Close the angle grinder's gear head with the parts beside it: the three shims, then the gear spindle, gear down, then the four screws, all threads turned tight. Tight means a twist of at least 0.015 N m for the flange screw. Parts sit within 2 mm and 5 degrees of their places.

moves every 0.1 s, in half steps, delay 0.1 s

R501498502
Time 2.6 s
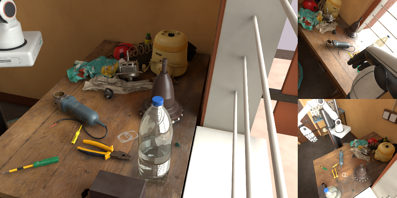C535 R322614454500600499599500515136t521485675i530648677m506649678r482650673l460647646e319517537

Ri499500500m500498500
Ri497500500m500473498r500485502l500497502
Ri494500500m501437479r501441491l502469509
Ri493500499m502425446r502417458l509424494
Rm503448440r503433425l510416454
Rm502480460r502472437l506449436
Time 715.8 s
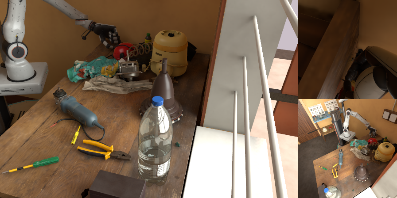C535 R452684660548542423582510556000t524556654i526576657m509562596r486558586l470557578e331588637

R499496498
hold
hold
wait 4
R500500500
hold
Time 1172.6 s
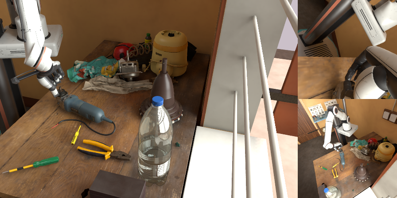C535 R402672505526596511463500593000t524556655i526577657m509562605r486557593l470556584e374538539

R499496506499576498500t501503498i501496498r500500496
R499496506499574498500m500500495r500500496l501501496
R499496504500556498500m500500496r500500496l500501497
R500496502500528498500m500501496r499501497l500501497
hold
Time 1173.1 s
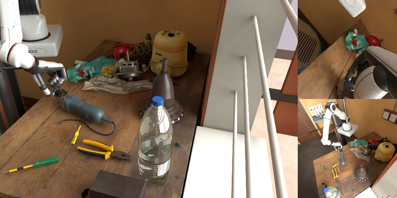C535 R402672505527596493524500597000t525556655i527576657m509561598r486557587l470557578e365532542

hold
hold
hold
R500496502
R500494502
hold
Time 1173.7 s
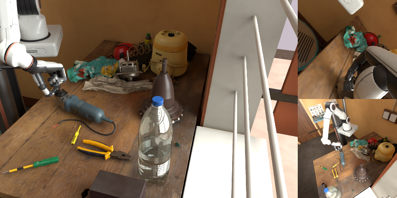C535 R402672505528596493525500597000t525556655i527576657m509562596r486558586l470557577e365532542

hold
hold
R500496502500498500500t500502499i500498499
R500496502500490500500t500501500i500500501
R498496500500466500500t500499500i500501500
R498496500500442500500t500498500i500502500
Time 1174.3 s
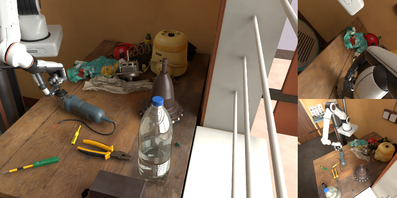C535 R402671505529596495518500598000t525555655i526577658m509562596r486558586l470557577e366533541

R500500498500430500500t500498499i500503499
R502502499500424502500i500503500m500500502r500500502l500499502
R502500499500424502500m500499505r500500503l500498503
R502500500500430502500i499501500m500498505r500499506l500499505
R502500500501456502500m500499505r500499504l501499503
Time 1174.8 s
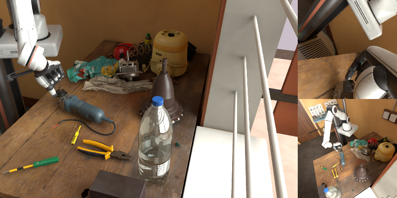C535 R402671505527595513453501588000t525553654i526580657m509561600r486558588l469556580e377538539

Rr500500503l501500503
R500500502500498502500m499501503r500500502l501500502
hold
Rt500502500i501496499m500501502r500500501l500500501
R500500502500502500500t500505500i501494499m500501502r500500501
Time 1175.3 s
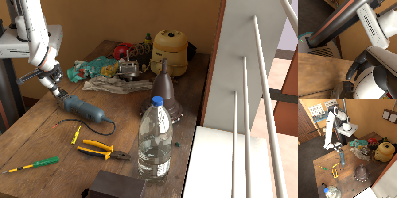C535 R402671505524596517442500581000t525553654i526581657m509561604r486557593l470555584e378539539

R500500502500510500500
R499500504500534500500t500504500i500499500
R499498506500560500500t500500499i500498499
R497498505498574500500t500502498i501496497m500500497r500501497l501501498
R497498505498576500500t501504497i501494496m500499495r500500496l501501496
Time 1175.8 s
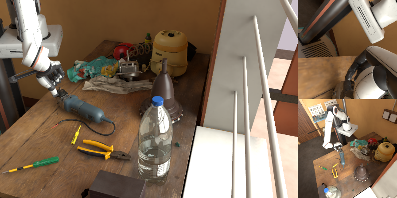C535 R402671505527596509471500596000t525556655i526577657m509561605r486557594l469555584e372537539

R499498506500574498500i501494497r500500496
R499498504500570498500t501506497m500500495r500500496l501501496
R499498504500544498500m500500495r500500496l501501497
Rm500500496r500501496l501501497
R500498502498502500500m500500496r500501496l500501497
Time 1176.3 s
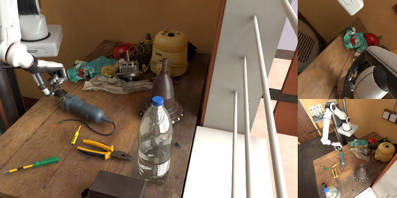C535 R402671505528596493525499597000t524555654i527576657m509561597r486557587l470557578e365532542

R498498501498500500500t501504498i501497498m500500496r500501496l500501497
Rt500503499i500498499m500501497l500501497
Rt500502499i500499499m500501499r499501499l500500499
R500498502500498500500t500501500i500499500m500500501r500500501l500500501
R500498502500492500500t500499500i500501500m500499502
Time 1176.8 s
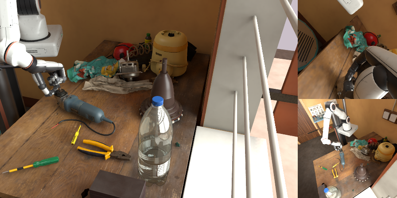C535 R402671505528596493525500597000t524555655i526577657m509562593r486559583l469558575e365532542

R500498500500466500500t500498500
R500500500500440500500i500502500
R500500498500426500500i499503500m500500503r500499503l500499502
R500500498500424502500m500498505r500499506
R503500497500422502500m500498505r500499506l501497505
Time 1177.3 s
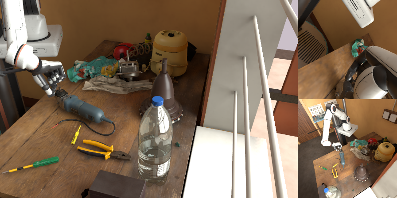C535 R402671505530595506479501598000t524553655i526580657m509561596r486557586l469558577e372537539

R502500499501430502500m500500503r499500506
R502500500501456502500m500500503r499500503l501498504
R502500500500484502500m500501503r500500503
Rl500500502
Rm499501502l500501502
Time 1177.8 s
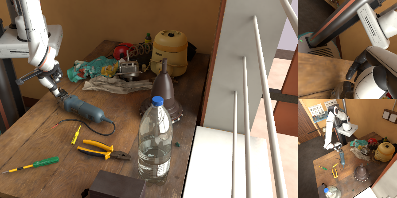C535 R402671505524595517441500581000t524553655i526581657m509559602r486557593l470555583e378539539

Rm499501502
hold
R499500504m500502502
R499502504
hold
hold
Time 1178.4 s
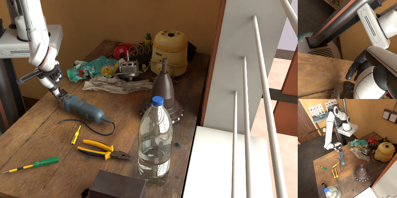C535 R402672505524596517441500581000t524553655i526581657m509561605r486557594l470555584e379539539

hold
R500498502500502500500t500505500i501495500
R500498502500510500500
R500498502500534500500i501494500
R499500504500560500500t500500499i500499499
R499500506498574500500t500502498i500497497m500500498r500501498l500500498
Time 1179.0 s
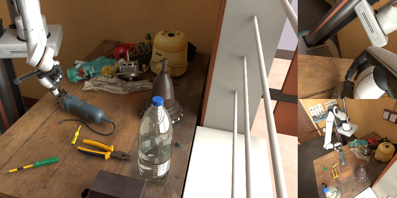C535 R402672505526596513457500590000t524556655i526578658m509562605r486557594l470555584e375538539

R499498506498578500500t501505497i501495496m500500495r500500496l501501496
R499496506500576498500r500500496
R499496504500570498500t501506497m500500495r500500496l501501496
R499498504500544498500m500500496r500500496l501501497
R500498502499514498500m500500496r500500496l501501497
